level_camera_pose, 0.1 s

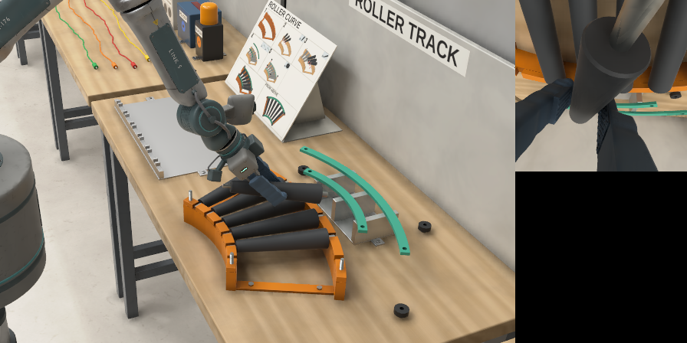R 60 853 1325, 62 76 18, -17 -9 98, 35. Base. Camera 1838, 1 52 85, 100 -3 0
R515713581562576518483491598035 B500500500

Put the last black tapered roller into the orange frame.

R518713565569571512488495599020
